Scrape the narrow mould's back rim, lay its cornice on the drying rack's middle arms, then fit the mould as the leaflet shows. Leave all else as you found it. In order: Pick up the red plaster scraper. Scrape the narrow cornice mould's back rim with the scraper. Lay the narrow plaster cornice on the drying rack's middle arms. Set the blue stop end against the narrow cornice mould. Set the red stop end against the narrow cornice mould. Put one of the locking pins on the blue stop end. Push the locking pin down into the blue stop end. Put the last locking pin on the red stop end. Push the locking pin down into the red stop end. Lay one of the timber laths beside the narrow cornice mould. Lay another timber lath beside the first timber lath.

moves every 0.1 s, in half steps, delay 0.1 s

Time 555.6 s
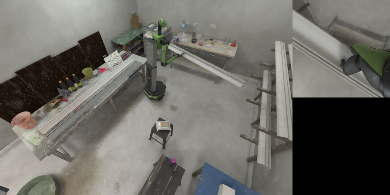C550 R673814786573449546541586530000t520567608i522579627m504576629r488577623e567824715

R499480510502504498500 B555498456
B559498454
B562497451
B564497449
B567497448
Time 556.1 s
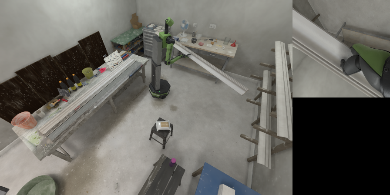C550 R702815775580449533546586522000t521567608i522580627m504575629r488576623e584824723

B569496446
B570496444
B572496445
B573496445
B573496443
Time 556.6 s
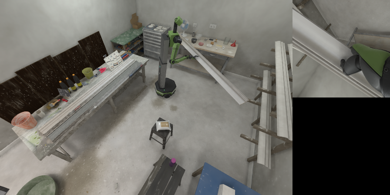C550 R733815755585449514549586511000t521567608i522579627m504576629r488576623e606824731

R498476504500500498500 B573496444
R494476502 B573496444
B572496444
B570496445
B569496446
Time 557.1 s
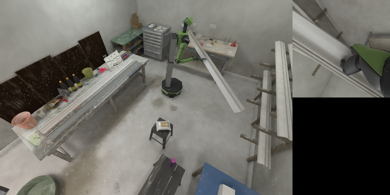C550 R761815729587450495550587500000t521567608i522579627m504576629r488577623e632825734

B567496448
R494474502502498496500 B565496450
B562497453
B559497456
B556497457
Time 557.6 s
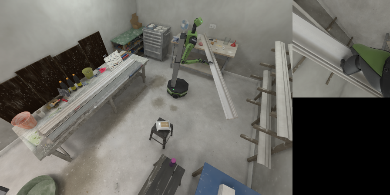C550 R780815700584450478549587490000t521567608i522579627m504576629r488578623e654825730

R494476504 B551497461
B547498466
B543498470
R493474507500496496500 B539498472
B534499476
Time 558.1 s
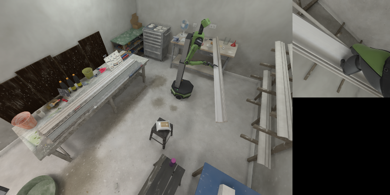C550 R790815676579450465547587482000t521567608i523579627m504576629r488579623e671825725

B529499482
B524499485
B519499489
B513500493
R490474505500494496500 B508500496
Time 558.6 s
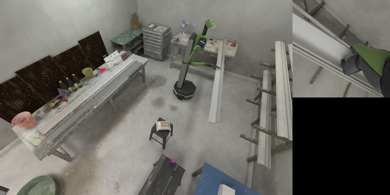C550 R794815664577450460545586479000t521567607i523579627m504577629r488579623e681825721

Re485492485
R490472505e485482489
Re486472495
R490474505500494496500e486472495
Re488474497
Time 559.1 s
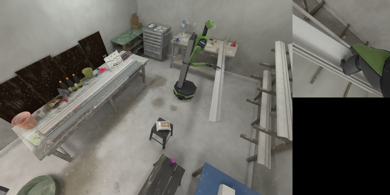C550 R795815663577449460546586479000t520567608i523579627m504577629r488580623e682827719

Re492476501
Re496478504
Re501482508
R501476508502500496500e503486510
Re505484516
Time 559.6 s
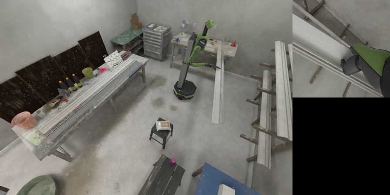C550 R793815662577449461546586479000t520567608i522579627m504577629r488579623e679826717

R500486504502500498500
hold
hold
R502478504500500498500
R502480504
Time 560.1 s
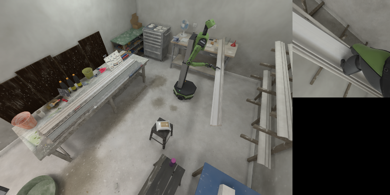C550 R793816662577450460545587480000t520567607i522579627m504576629r488578623e680824718

R504484502498500498500
R506488498
R507494491
R509496489498500498500
R511500487498502498500
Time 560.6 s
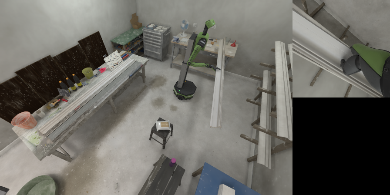C550 R795819660577451459545587479000t520567608i522579627m504576629r488578623e682825718

R513502487
R515504487500502498500
R517506485500502498500
R519508484500504498500
R521508484
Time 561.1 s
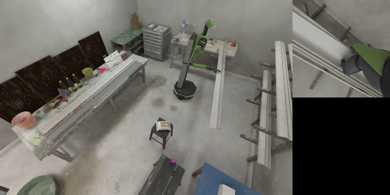C550 R798827654576451458544587477000t520567608i522579627m504576629r488578623e687827717

R523508486500504496500
R521508488
R519506488502502498500
R517504489502502498500
R515500491
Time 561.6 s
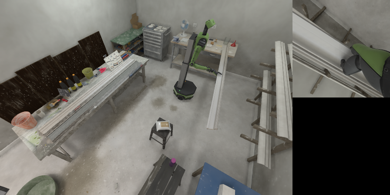C550 R803835649575451455543587476000t520567608i522579627m504576629r488579623e695829717

R511498493500502498500
R510494495
R506492498
R504488502502500496500
R502484504
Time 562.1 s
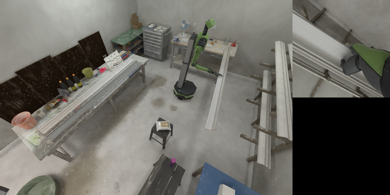C550 R807841646574452453542588476000t520567608i522579627m504576629r488579623e701830716

R501482506
R501478506
hold
hold
hold
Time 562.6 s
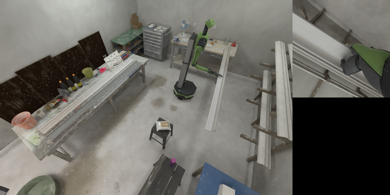C550 R807843646574452453541588477000t520567608i522579627m504576629r488579623e702830716

B504500500
B510500500
B517500501
B523500501
B529500502
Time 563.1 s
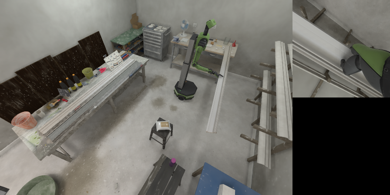C550 R811843643574452452542588477000t520567608i522579627m504576629r488578623e705830714

R506474501 B536500502
B542500502
B547500502
B551500502
B556500501
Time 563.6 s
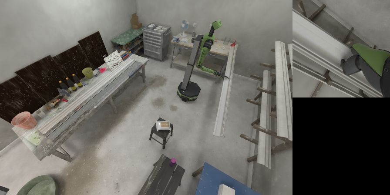C550 R830843631574452452542588477000t520567607i522579627m504576629r488578623e723830703

B560500501
B563500501
B567500501
B569500500
B570500500
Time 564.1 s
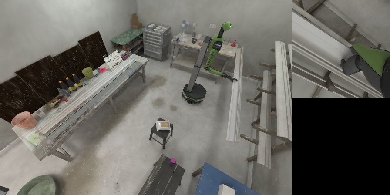C550 R860843614574452453542588477000t520567608i522579627m504576629r488578623e752830686

B571500500
B572500501
B572500501
R504474504500500496500 B571500501
B570500500
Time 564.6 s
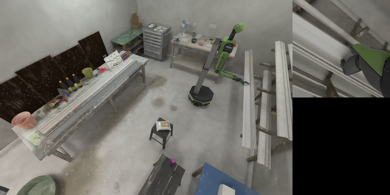C550 R895843593574452453542588477000t520567608i522579627m504576629r488579623e786830665

B567500500
B564500501
B562500501
B558500500
B554500500
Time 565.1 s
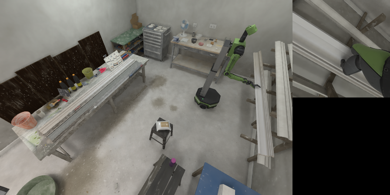C550 R926843575574453453542588477000t520567608i522579627m504576629r488579623e818830646

B549500501
B544500501
B539500500
B533500500
B527500500
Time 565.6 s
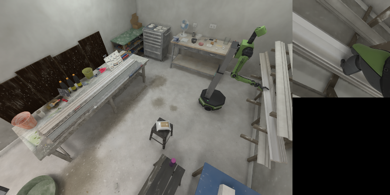C550 R948843562574453453542588477000t520567608i522579627m504576629r488578623e841830633

B520500500
B514500500
B507500499
hold
hold
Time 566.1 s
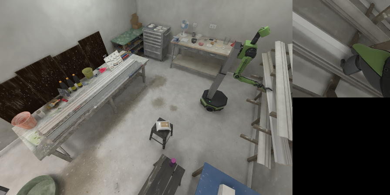C550 R955843558575453453542588477000t520567607i522579627m504576629r488578623e849830628

R498484504502500500500 B500500500
hold
R506486501502500502500
R510480499
R508482497502502502500
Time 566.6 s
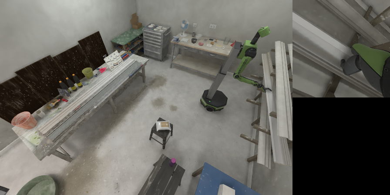C550 R955845558576456452539590479000t520567608i522579627m504576629r488578623e849830628

R508484497504502504500
R510486497504502506500
R512488497504502506500
R512490497507504507500
R512492497507504509500
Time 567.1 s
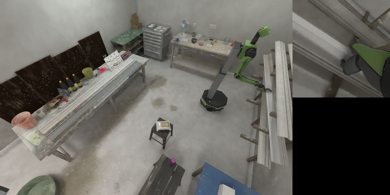C550 R957848556577463448532593482000t520567608i522579627m504576629r488578623e852830627

R512492497507504509500
R512492497507504509500
R512492499507504509500
R512494499509504511500
R512494501509504511500
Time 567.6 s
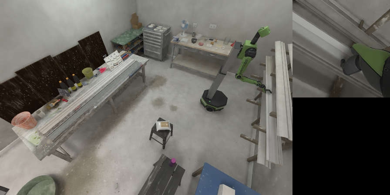C550 R959854554579477444520597488000t520567608i522579627m504576629r488578623e857830626

R512492503507502511500
R510492505507502511500
R508492505509502511500
R511490507509502509500
R511490509509502509500
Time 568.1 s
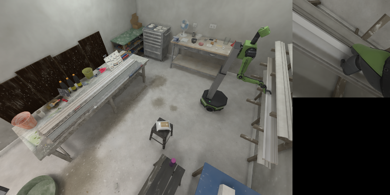C550 R961858552579492440507600495000t520567608i522579627m504576629r488578623e861830624

R509488509507500509500
R507488509507500507500
R507488509507500507500
R507486511506500505500
R509482511504500504500
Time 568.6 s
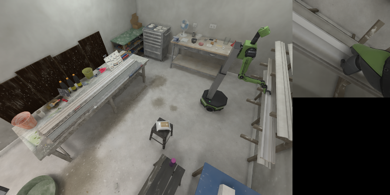C550 R962862552579503439497600501000t520567608i522579627m504576629r488578623e865829623

R507482511504500504500
hold
R505482512502498500500
R505480510502498500500
hold
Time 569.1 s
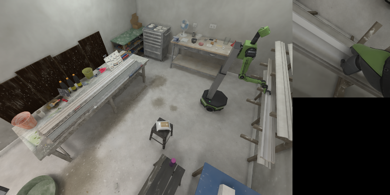C550 R962863552578507438494600503000t520567608i522579627m504576629r488579623e867829623

hold
hold
R505482510
R505494510e504518502
R505510510e504534502
R505518510e504540502
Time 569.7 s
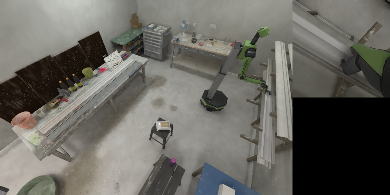C550 R962865552579507438494600503000t520567608i522579627m504576629r488578623e867830623

R503518508e502532502
R502518506e502518504
R502518506t503516486i498476495m500487496r500489498
hold
hold
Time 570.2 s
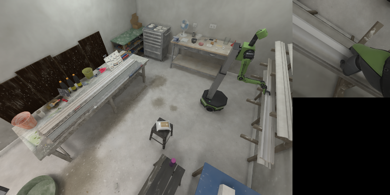C550 R962866552578505438495600502000t521565609i522577627m504575629r488577623e867837622

R503524508t502513489i499481497m500489497r501491498
R503540508502498500500t501505496i500493499m500496499r500497499
R503540508t500499500i500501500m500501500r500501500
R502536506t500500499i500503500m500503500r500503500
R502530506t499501499i500505500m500504500r500505500
